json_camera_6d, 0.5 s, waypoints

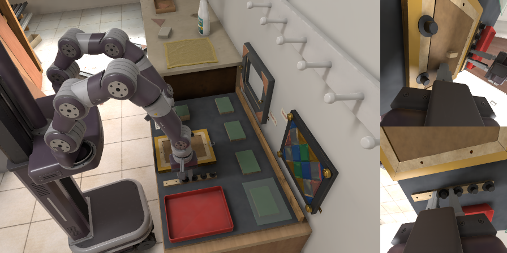R -19 193 1052, 5 71 70, 98 -15 9, 27. L -66 74 1169, 20 98 1, 12 -1 -99, 0. Base. Camera 923, -5 -71 -71
{"right": {"position": [-0.019, 0.193, 1.052], "rotation": [-0.172, -0.686, 0.707, 0.984, -0.154, 0.089], "gripper": 0.027}, "left": {"position": [-0.066, 0.074, 1.169], "rotation": [0.972, -0.202, 0.121, 0.120, -0.014, -0.993], "gripper": 0.000}, "base": [0.000, 0.000, 0.000]}

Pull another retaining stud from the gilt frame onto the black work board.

{"right": {"position": [-0.018, 0.177, 1.042], "rotation": [-0.172, -0.686, 0.707, 0.984, -0.153, 0.091], "gripper": 0.027}, "left": {"position": [-0.063, 0.066, 1.163], "rotation": [0.965, -0.221, 0.138, 0.140, -0.007, -0.990], "gripper": 0.000}, "base": [0.000, 0.000, 0.000]}
